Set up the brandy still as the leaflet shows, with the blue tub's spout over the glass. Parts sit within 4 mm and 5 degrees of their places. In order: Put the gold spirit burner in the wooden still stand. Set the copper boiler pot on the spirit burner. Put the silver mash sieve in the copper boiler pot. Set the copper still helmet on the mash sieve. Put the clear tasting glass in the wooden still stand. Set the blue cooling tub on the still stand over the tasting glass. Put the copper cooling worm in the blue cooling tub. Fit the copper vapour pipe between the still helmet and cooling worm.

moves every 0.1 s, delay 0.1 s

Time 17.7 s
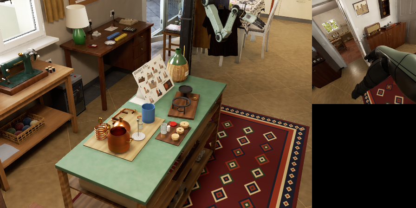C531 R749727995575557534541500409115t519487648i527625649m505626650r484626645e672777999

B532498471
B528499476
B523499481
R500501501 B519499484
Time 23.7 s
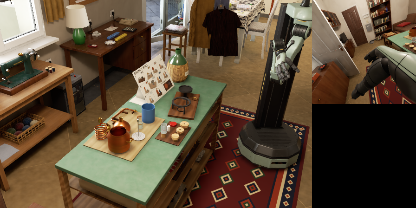C531 R726727722554557438425500434115t519487648i527625649m505626650r484626645e742777807

B536499480
B534499482
R501501501 B531499484
R501501500 B528499486
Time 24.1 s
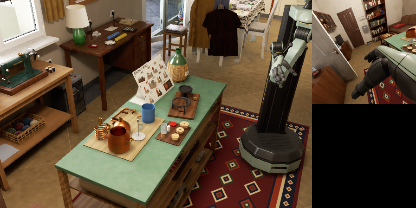C531 R716727710550557435421500439115t519487648i527625649m505626650r484626645e737777793

B525499489
B522499491
B518500492
B515500493
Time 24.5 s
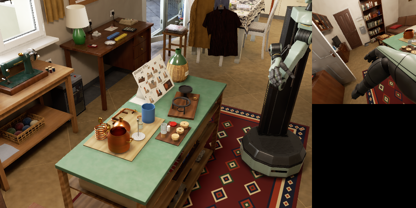C531 R710727702547557433418500443115t519487648i527625649m505626650r484626645e733777784

B513500493
B510500494
B506500496
B503500497
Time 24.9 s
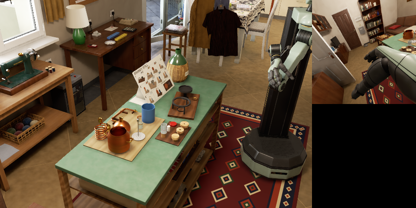C531 R707727698546557432417500444115t519487648i527625649m505626650r484626645e732777779

hold
hold
hold
hold
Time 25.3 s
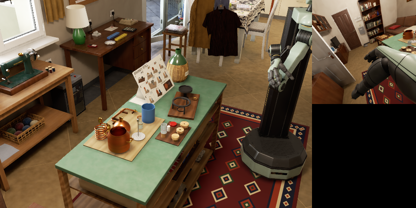C531 R707727698546557432417500444115t519487648i527625649m505626650r484626645e731777778

hold
hold
hold
B501500500
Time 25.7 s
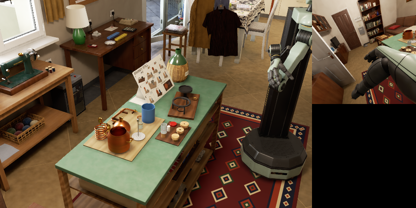C531 R706727698546557432417500444115t519487648i527625649m505626650r484626645e731777779

B504500499
B507500498
B510500497
B514500495
